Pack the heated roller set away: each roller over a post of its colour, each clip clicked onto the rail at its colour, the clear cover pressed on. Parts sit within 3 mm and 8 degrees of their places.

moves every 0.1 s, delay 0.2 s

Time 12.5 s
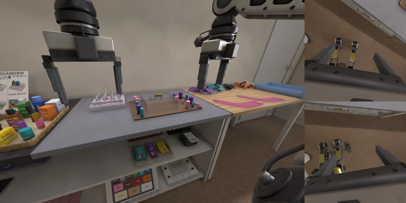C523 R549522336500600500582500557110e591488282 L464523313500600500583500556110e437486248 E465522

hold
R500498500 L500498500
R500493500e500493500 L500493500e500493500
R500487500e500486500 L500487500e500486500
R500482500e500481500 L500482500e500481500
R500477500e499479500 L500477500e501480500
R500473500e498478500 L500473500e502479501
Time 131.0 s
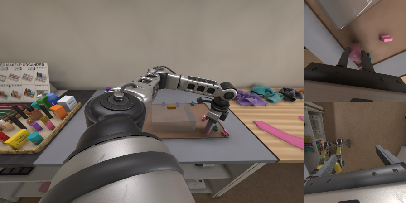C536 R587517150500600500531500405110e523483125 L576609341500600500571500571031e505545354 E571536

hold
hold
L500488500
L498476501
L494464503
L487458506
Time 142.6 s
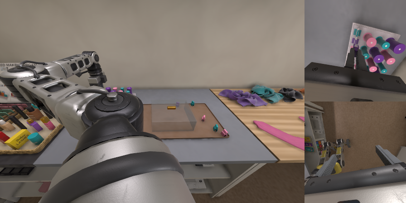C536 R587517150500600500531500405110e523483125 L423586389500600500500500600007e417533317 E571536

L500525501
L501526501
L501521500500501500500
L500516500
L500513500
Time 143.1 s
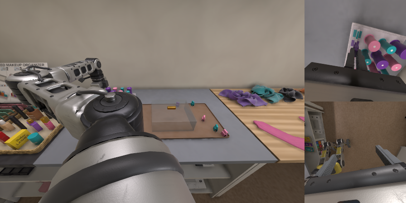C536 R587517150500600500531500405110e523483125 L423596389500600500500500600007e417536317 E571536

L500512500
L500513500
L500516500
L500514500
L500512500
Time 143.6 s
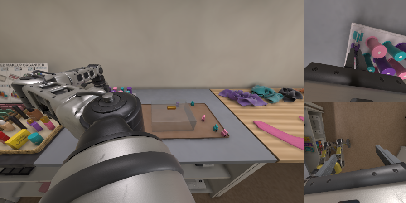C536 R587517150500600500531500405110e523483125 L423602389500600500501500600007e418539318 E571536

hold
hold
L500505500
L500499500
L500498500
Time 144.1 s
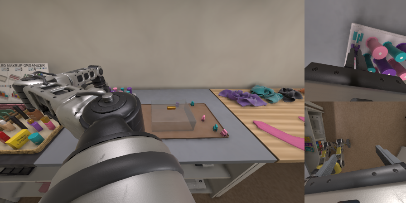C536 R587518150500600500531500405110e523483126 L423603390500600501501499600007e417540318 E571536

hold
hold
L501498501500500500511
hold
hold
L499500499
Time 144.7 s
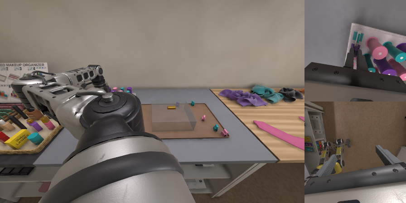C536 R587517150500600500531500405110e523483125 L423603389500600500501500600018e418539317 E571536

hold
hold
hold
L500488500
L502476501500502501505
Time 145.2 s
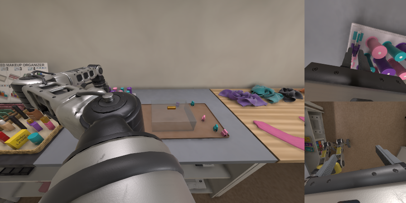C536 R587517150500600500531500405110e523483125 L423603389500600500501500600018e417539317 E571536

L513471501500507502500
L526472502500511503500
L540480504500513503500e505493509
L549489505500514504500
L554495505501514504500
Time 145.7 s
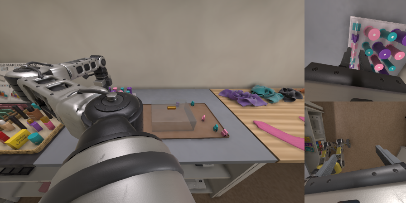C536 R587517150500600500531500405110e523483125 L431590390497600501512500599023e418533318 E571536

L554497505501514504500
L555498505501514503500
L555499505501514503500
L554500506501514503500e521502525
L554500506501513503500e525504527
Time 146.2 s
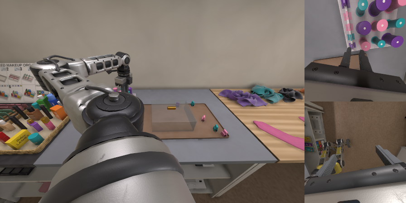C536 R587518150500600500531500405110e523483125 L460588392490599504538500592023e424531328 E571536

L555500506502514503500e528504527
L555500505502514503500
L555500505502514503500
L555500506503514503500
L555500506503514502500
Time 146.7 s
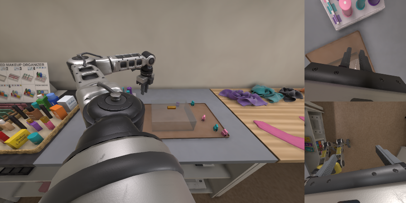C536 R587517150500600500531500405110e523483125 L490587394486598510561500579023e439532343 E571536

L555500506503514502500
L555500506503514502500
L555501506503514502500
L555501506503514502500
L555502506504514502500
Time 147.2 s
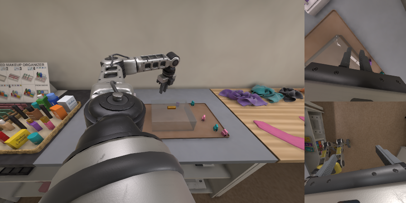C536 R587517150500600500531500405110e523483125 L518587397485597518578500562023e461535354 E571536

L556503506504514502500e548503505
L556504506504514501500
L556505507504514501500
L554508506504514501500
L551511506504514501500
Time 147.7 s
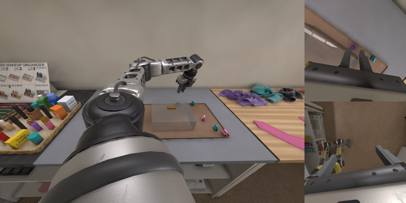C536 R587517150500600500531500405110e523483125 L551589400488595529593500538023e488538357 E571536

L546514505504513500500
L534516504503510500500
L521514503502506500500
L510508502501503500500
L503503501
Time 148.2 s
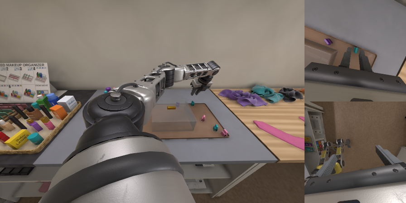C536 R587517150500600500531500405110e523483125 L574595402493593536599500517023e512542352 E571536

hold
hold
L500513500
L500526500
L500530500
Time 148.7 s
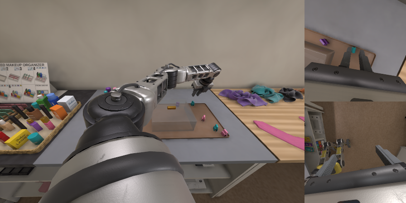C536 R587517150500600500531500405110e523483125 L576598402494593537599500515023e515543350 E571536

L500527500
L499520500
L500513500
hold
L500502500
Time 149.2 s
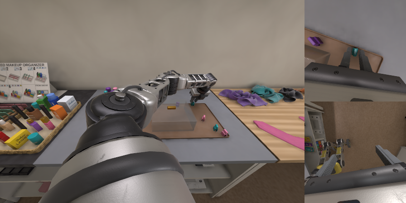C536 R587517150500600500531500405110e523483125 L576611402494593537599500515023e516549349 E571536

hold
L499500500500500500477
hold
hold
hold
hold
